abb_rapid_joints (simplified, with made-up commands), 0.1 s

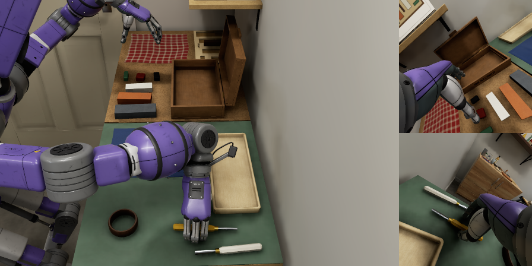R joints 141 25 -116 68 -96 103 -49, 625 -260 871, 0 0 -100, -9 -100 0, 36, tips 15 21 124, 21 72 126, 4 72 125, -12 73 121. L joints 82 80 -4 117 84 -99 28, 442 379 1032, 0 0 -100, -100 0 0, 96, tips 15 12 123, 21 -106 124, 4 -106 125, -13 -107 122. Torso joints 283. Base. Camera 593 -787 1634, 3 75 -66, 100 -3 2
T_ROB_R: MoveAbsJ [141.0,25.4,-116.5,67.7,-96.3,103.0,-48.6], v10, fine, tool0;
T_ROB_R: g_MoveTo 35.9;
T_ROB_R: Set_thumb [14.7,21.4,124.3];
T_ROB_R: Set_index [20.8,72.4,125.6];
T_ROB_R: Set_middle [3.9,72.4,125.3];
T_ROB_R: Set_ring [-12.4,72.9,121.3];
T_ROB_L: MoveAbsJ [81.6,79.9,-3.7,116.9,83.5,-99.5,27.5], v10, fine, tool0;
T_ROB_L: g_MoveTo 96.0;
T_ROB_L: Set_thumb [15.0,12.0,123.1];
T_ROB_L: Set_index [21.1,-105.7,124.2];
T_ROB_L: Set_middle [4.0,-106.2,125.3];
T_ROB_L: Set_ring [-12.5,-106.9,121.5];
Set_torso [282.6];
Set_base [0.0,0.0,0.0];

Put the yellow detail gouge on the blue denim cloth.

T_ROB_R: MoveAbsJ [140.4,25.5,-116.6,68.0,-96.6,102.4,-48.1], v50, fine, tool0;
T_ROB_R: g_MoveTo 36.0;
T_ROB_R: Set_thumb [14.9,21.7,124.3];
T_ROB_R: Set_index [20.8,72.5,125.6];
T_ROB_R: Set_middle [3.9,72.5,125.2];
T_ROB_R: Set_ring [-12.4,73.0,121.3];
Set_base [-0.1,-0.2,0.0];
